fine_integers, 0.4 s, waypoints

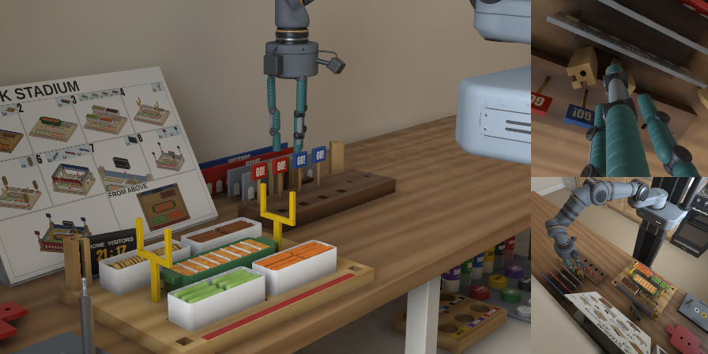R 694 -134 107, 0 0 -100, 93 -36 0, 40. Base. Camera -331 960 456, 68 -68 -27, -71 -71 0
69409,-13432,10663,-25932,-17693,-58,4027,0,0,0

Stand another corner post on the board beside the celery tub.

69445,-13466,7008,-26016,-17754,50,4025,0,1,0
